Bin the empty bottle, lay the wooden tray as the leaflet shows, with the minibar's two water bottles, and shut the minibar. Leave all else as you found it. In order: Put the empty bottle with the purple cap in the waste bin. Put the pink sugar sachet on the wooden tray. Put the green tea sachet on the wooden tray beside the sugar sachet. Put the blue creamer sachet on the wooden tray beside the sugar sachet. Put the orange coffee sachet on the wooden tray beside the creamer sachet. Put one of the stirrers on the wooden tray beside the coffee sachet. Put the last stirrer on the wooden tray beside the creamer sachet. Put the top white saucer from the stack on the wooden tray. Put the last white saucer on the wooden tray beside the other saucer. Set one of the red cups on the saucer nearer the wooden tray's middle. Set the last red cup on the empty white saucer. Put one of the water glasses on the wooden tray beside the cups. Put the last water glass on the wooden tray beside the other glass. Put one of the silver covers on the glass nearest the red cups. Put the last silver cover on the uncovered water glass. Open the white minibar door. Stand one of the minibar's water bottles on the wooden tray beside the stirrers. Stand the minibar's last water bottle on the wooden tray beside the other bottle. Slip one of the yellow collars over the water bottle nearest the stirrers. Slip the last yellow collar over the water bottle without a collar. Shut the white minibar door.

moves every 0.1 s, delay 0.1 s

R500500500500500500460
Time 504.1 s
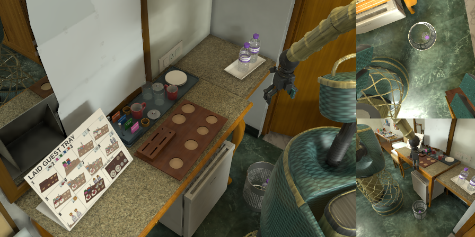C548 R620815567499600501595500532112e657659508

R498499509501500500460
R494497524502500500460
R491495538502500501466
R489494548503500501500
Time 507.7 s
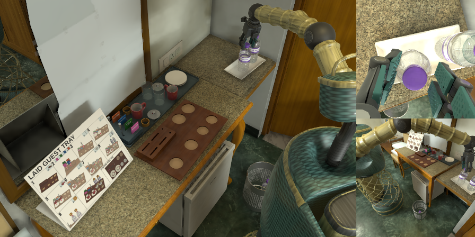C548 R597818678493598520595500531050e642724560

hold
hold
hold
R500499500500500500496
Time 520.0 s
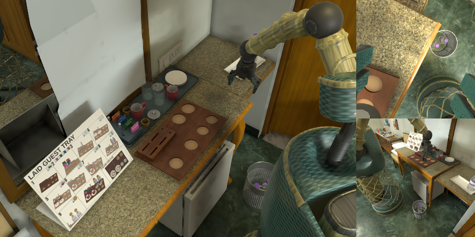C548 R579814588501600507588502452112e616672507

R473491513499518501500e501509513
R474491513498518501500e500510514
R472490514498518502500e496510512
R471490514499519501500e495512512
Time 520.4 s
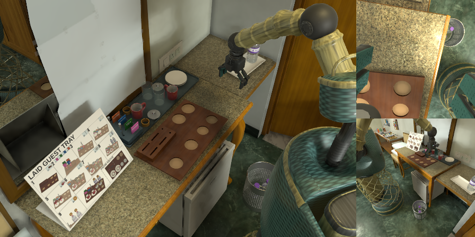C548 R567809593502600504571501429112e615676512

R471490514499518501500e495513511
R472491513499517501500e496514512
R478492511499514501500e496511510
R484494508499510501500e499508509
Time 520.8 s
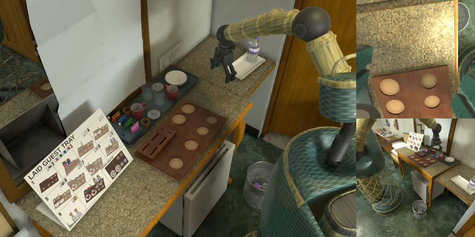C548 R554805600501600501548500412112e612682517

R491497504500505501500e501504506
hold
hold
hold
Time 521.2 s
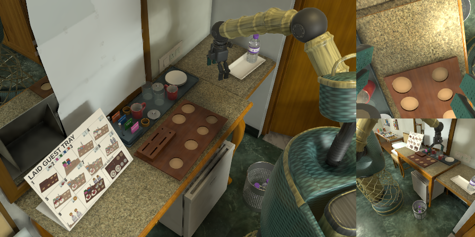C548 R550804602500600500540500408112e612685520

B500500501
B500500507
B500500520
R499500499 B500500534
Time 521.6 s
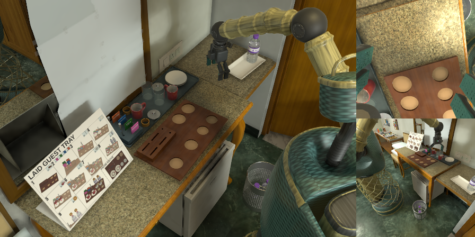C548 R548803601500600500541500409112e611684520

R497500499 B500500546
B500500557
R499500499 B500500565
B500500570
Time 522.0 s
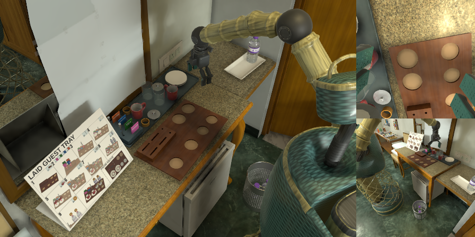C548 R523804589500600500553500415112e596685517

R499499499 B500500572
B500500572
B500500568
B500500562
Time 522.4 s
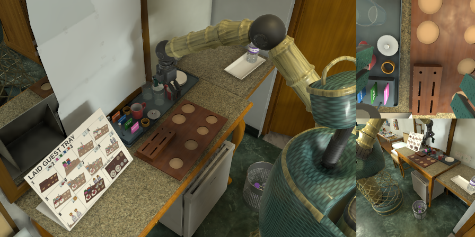C548 R485803562500600500570500428112e573685508

R501500500 B500500552
B500500541
B500500529
R501500501 B500500515
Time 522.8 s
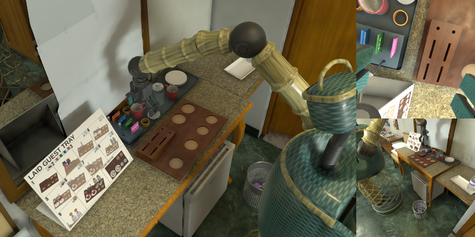C548 R462804537500600500581500441112e557685498

R502500502 B505500504
B517500500
B530500499
B537500499
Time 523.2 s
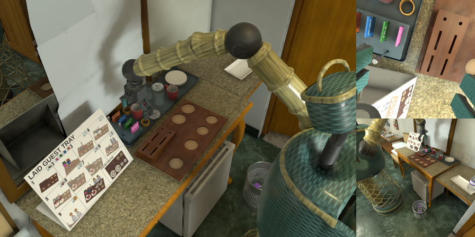C548 R457803535500600501582501443112e552684498

B536500499
B527500500
B513500500
hold
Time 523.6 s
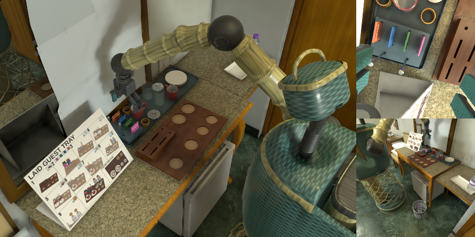C548 R445804545500600500582500443112e542684508

hold
hold
hold
hold
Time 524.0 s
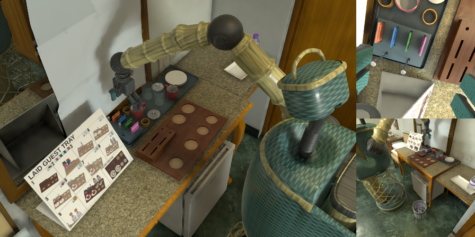C548 R445803545500600500582500443112e541684508

hold
R500506506
R499515512
R499523512
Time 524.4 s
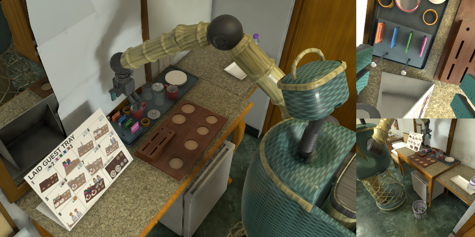C548 R445804546500600500582500443112e540685509

R499526509
R500522504
R500515501
R500508500
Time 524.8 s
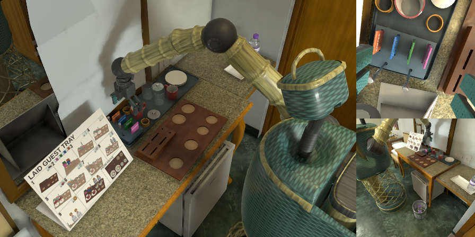C548 R444815550500600500582500443112e537691513

hold
hold
hold
R503507497500500500460
R506515495500500500460
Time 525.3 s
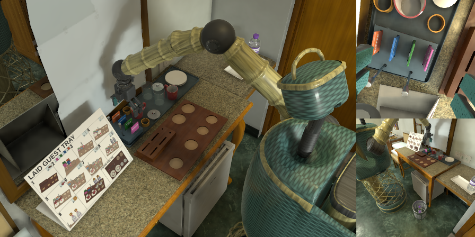C548 R444817551500600500582500443112e536692513

R507518495500501500460
R507518496500501500460
R507517495500500500460
R507517495500500500471
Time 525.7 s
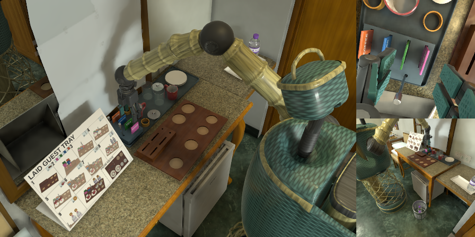C548 R447824549500600500582500442057e535693512

R506518495e498505503
R505518496
R504518497
R503518498
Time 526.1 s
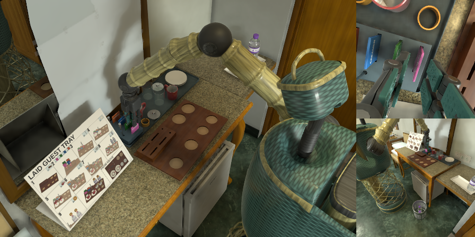C548 R450832547500600500582500442028e534696513

R501518499
R500516499
R500509499
hold
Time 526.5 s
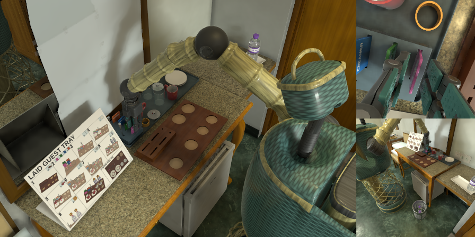C548 R450840546500600500582500442028e531700514

R500499500
R500500500500500500472
hold
hold
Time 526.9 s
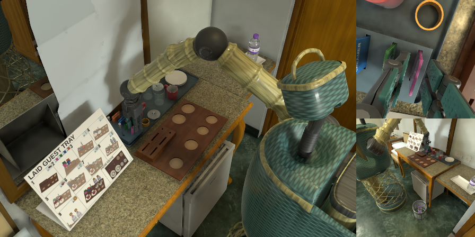C548 R450841546500600500582500442027e531700514

hold
hold
hold
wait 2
R500487500
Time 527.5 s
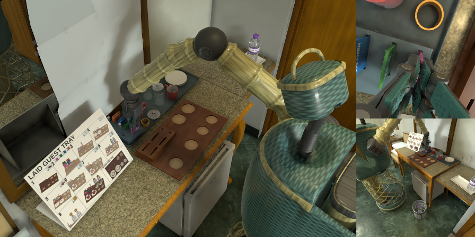C548 R450841546500600500582500442004e531700514

R501474499
R504466494
R509467487
R518478475500499500500e517473485
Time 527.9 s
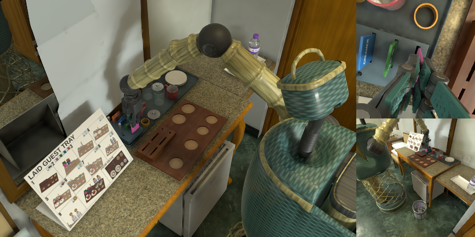C548 R451832545500600500582500442004e534694512

R527490464500498500500e519473490
R531495459e520475491
R531495458500498499500e518477486
R530495458499498499500e515479480
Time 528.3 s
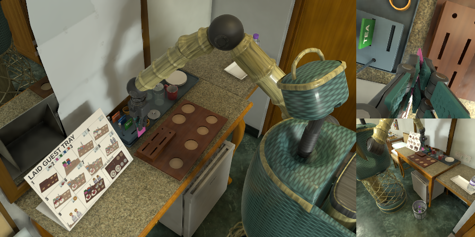C548 R462825531499600501583501444004e542682506

R529496460499498499500e515481485
R522502471e511489499
R513507483e504497503
R505506493
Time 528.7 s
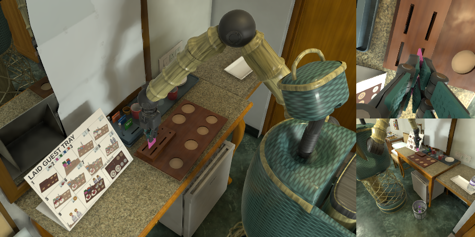C548 R474824515500600501584501446004e549674500

hold
hold
R500500500
R500501500
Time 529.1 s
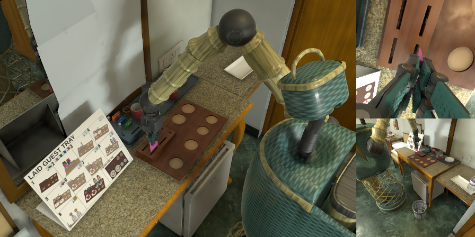C548 R475826513500600500584500446004e549674500

R499504500
R498508500
R498510501
R498510501
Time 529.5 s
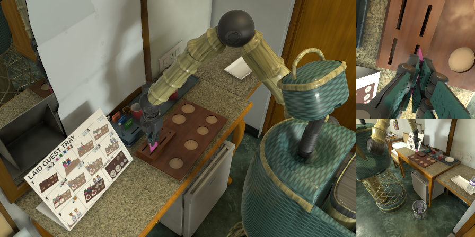C548 R475828513500600500584500446004e547676500

R499509500
R499508499
R499509500
R500512500
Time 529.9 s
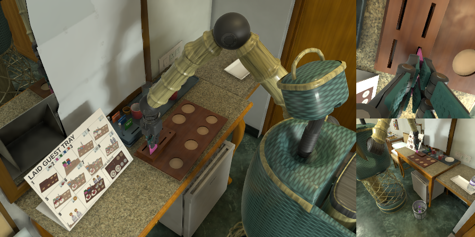C548 R474832513500600500584500446004e545678501

R500514500
R500513500500500501522
R500508500
hold
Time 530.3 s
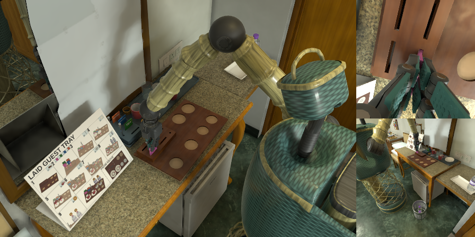C548 R474838513500600500584500446004e541681501

hold
hold
hold
hold
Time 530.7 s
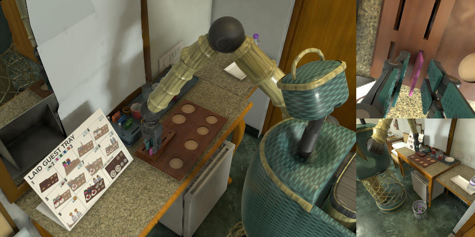C548 R474838513499600500584500446028e541682501

R500484500
R498469503e517483499
R487468516e513490508
R475476531500501499500e503502517
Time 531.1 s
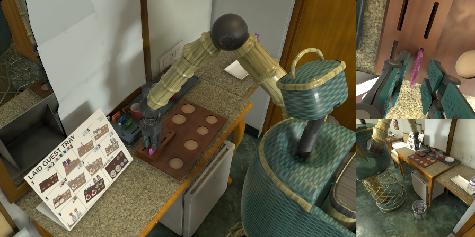C548 R474832514499600500584501446028e545678501

R468484540e497510522
R466486542500501500500e494515523
R467486540e493517521
R467488540501501500500e491519520
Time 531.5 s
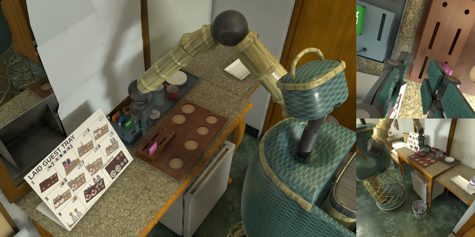C548 R461823529500600500583500445028e545681510

R467498541501501500500
R469509538500501501500
R476515529500501501500
R485515519
